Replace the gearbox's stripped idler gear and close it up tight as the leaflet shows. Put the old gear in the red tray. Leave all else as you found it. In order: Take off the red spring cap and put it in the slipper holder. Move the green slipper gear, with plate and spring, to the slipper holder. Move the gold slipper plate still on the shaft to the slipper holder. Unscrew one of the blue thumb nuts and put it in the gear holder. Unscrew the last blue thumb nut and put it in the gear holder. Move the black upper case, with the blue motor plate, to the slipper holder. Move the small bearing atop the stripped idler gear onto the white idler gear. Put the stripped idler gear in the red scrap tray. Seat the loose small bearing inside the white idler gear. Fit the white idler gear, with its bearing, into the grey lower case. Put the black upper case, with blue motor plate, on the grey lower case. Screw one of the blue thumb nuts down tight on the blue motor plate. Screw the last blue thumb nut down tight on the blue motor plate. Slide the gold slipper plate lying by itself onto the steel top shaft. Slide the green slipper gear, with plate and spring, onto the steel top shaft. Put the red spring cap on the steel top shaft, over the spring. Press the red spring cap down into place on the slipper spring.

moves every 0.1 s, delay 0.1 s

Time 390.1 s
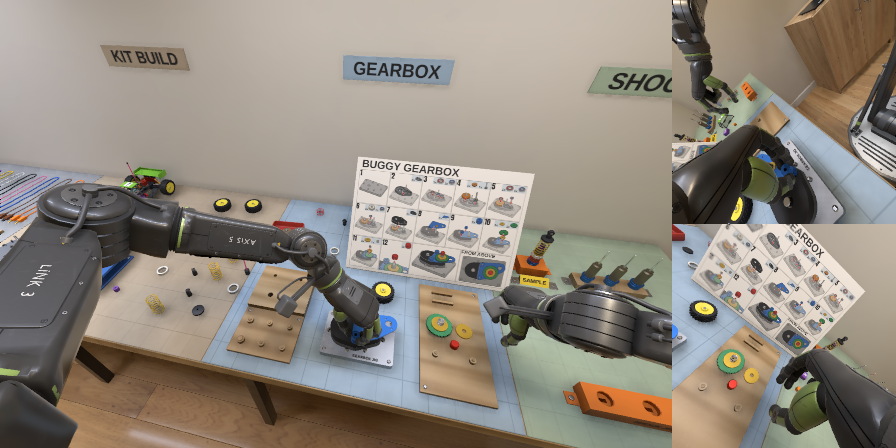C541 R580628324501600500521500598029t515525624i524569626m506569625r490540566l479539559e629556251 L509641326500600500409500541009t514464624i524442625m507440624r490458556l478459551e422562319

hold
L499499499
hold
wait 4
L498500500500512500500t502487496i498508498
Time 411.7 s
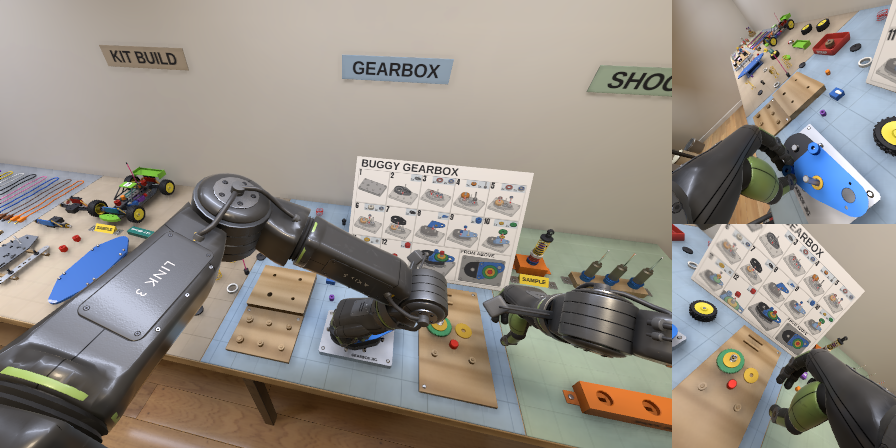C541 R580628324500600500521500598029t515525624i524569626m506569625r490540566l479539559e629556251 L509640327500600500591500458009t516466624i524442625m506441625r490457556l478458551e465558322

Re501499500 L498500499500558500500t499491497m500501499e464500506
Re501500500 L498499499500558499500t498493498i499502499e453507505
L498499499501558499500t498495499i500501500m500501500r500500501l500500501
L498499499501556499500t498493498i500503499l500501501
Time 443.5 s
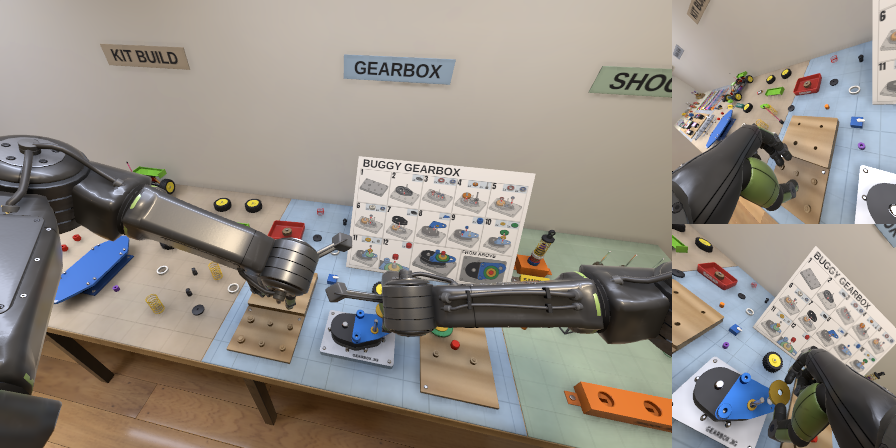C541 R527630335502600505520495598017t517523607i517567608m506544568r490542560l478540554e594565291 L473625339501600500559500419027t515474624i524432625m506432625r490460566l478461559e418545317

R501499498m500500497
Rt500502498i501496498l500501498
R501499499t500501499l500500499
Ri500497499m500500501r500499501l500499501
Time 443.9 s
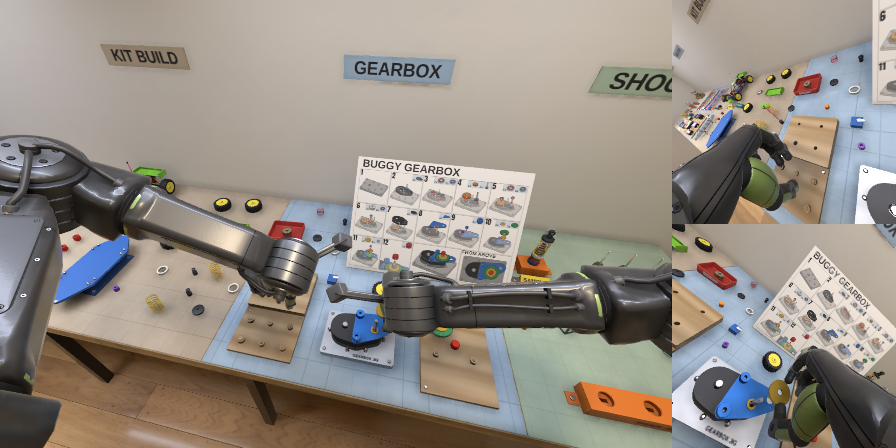C541 R527630335502600505520495598017t517524607i517568608m506544565r490543557l478542552e594565291 L473625339501600500559500419027t515474624i524432625m506432625r490460566l478461559e418545317

R499500498t499500499m500500503r500499503l501499503
R496501496499500501500t499501499
R492503494498500502500
R490505493497500503500t500502499i501496498
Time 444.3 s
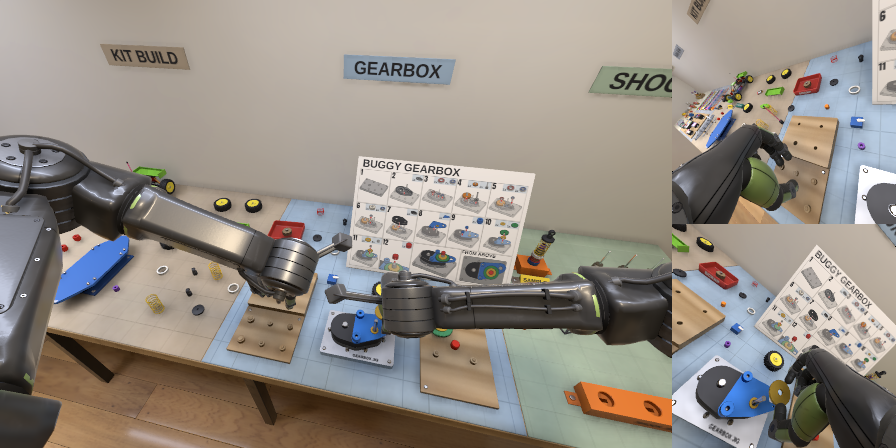C541 R526631334501600504520496598017t517523606i517568608m506544567r490542560l479540554e594565291 L473625339500600500559500419027t515474624i524432625m506432625r490460566l478461559e418545317

R492506494m500500499r500500499l500500499
R496506496499500501500r500500498
R499504498m500500498
hold
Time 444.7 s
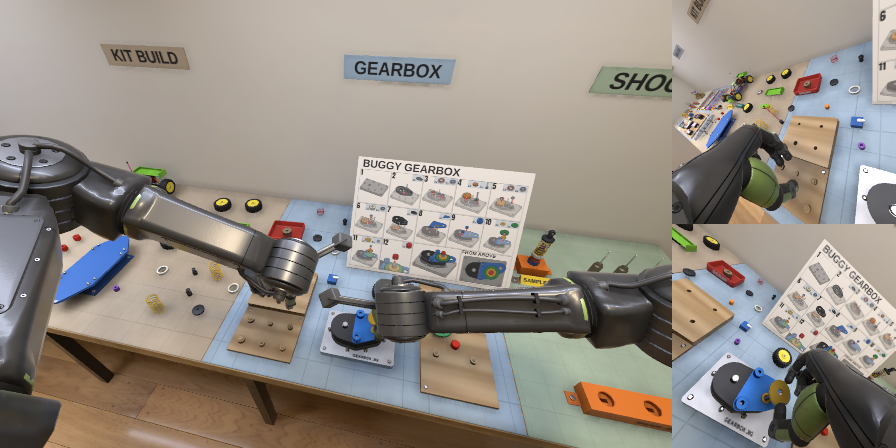C541 R523634332498600501520499598017t517523607i517568608m506544566r490542559l478540554e592568292 L473625339501600500559500419027t515474624i524432625m506432625r490460566l478461559e418545317

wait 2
R501500499
R501501499
R501502499
R500503499
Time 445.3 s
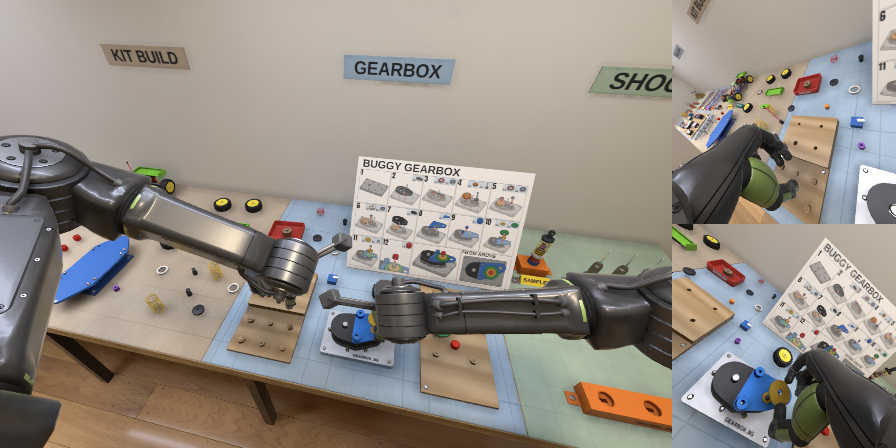C541 R523634332498600501520499598017t517523607i517568608m506544565r490542559l478540553e592568292 L473625339501600500559500419027t515474624i524432625m506432625r490460566l478461559e418545317

R500503499
R500502498
R500501499
R500500499
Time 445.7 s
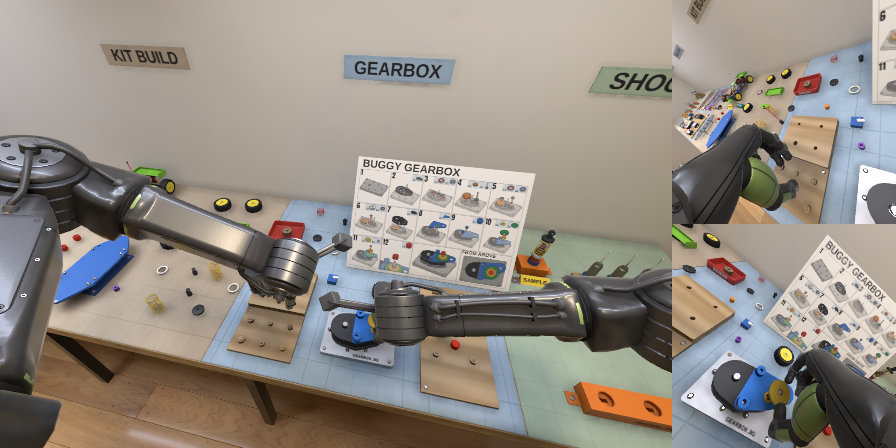C541 R523636332498600501520499598017t517523607i517568608m506544565r490542559l478540553e592569291 L473625339501600500559500419027t515474624i524432625m506432625r490460566l478461559e418545317

hold
hold
R501502499
R501506499e499502500
R501511499e498504500
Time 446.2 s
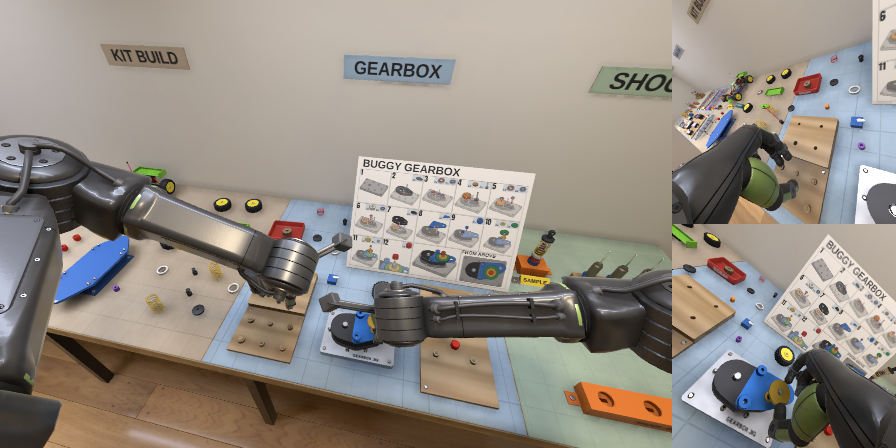C541 R523637332498600501520499598017t517523607i517568608m506544565r490542559l478540553e592570291 L473625339501600500559500419027t515474624i524432625m506432625r490460566l478461559e418545317

R500513499e497506500
R501511499
R501506499
R500502499
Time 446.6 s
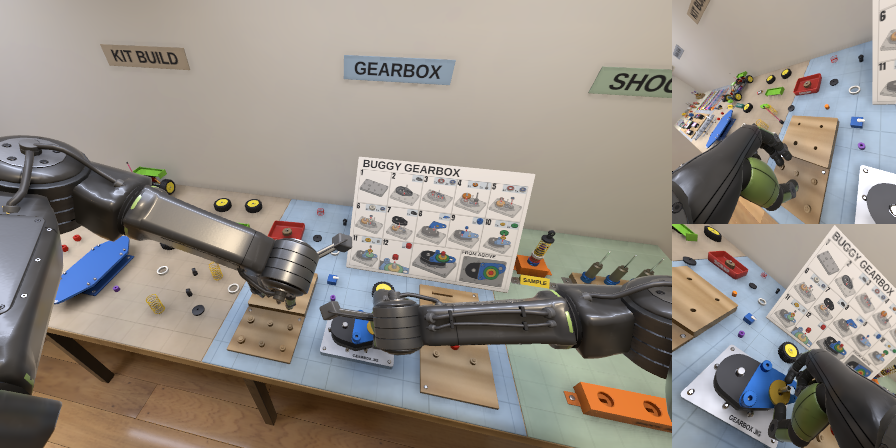C541 R523642332498600501520499598017t517523607i517568608m506544565r490542559l478540553e591573291 L473625339501600500559500419027t515474624i524432625m506432625r490460566l478461559e418545317

hold
hold
hold
R501500499
R501501499
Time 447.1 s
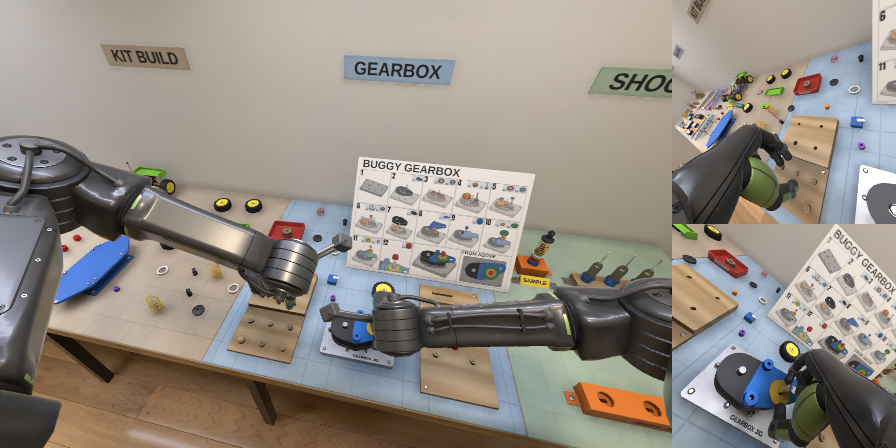C541 R523643332498600501520499598017t517523607i517568608m506544565r490542559l478540553e591573291 L473625339501600500559500419027t515474624i524432625m506432625r490460566l478461559e418545317

R501502499
R500503499
R500503499
hold
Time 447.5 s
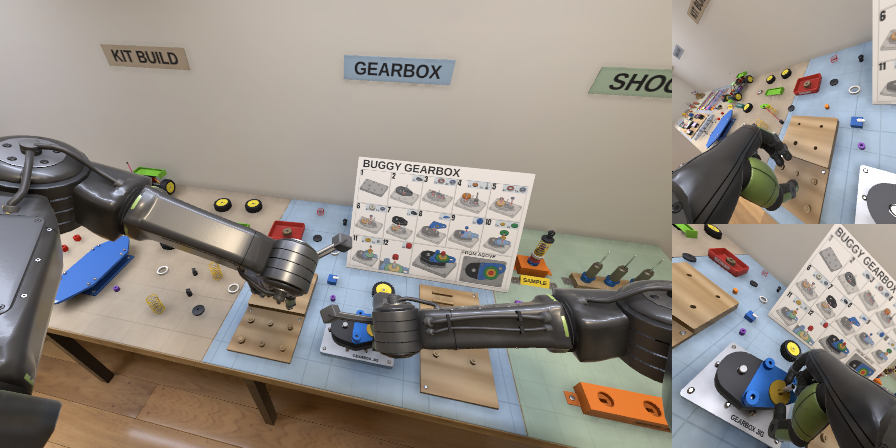C541 R523644332498600501520499598017t517523607i517568607m506544565r490542559l478540553e591574291 L473625339501600500559500419027t515474624i524432625m506432625r490460566l478461559e418545317

R501499499l500501499
Rt500503499i501495499r500501499
Rm500500499
Rr500501499
Ri500495498l501500499
hold
